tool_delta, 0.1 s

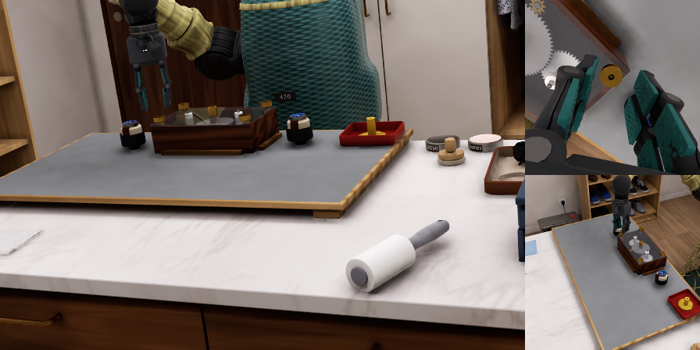R -293 387 1937, 0 100 0, -100 0 -7, 39. Camera 540, -4 29 96, 99 13 0

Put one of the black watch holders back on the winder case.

R501498512
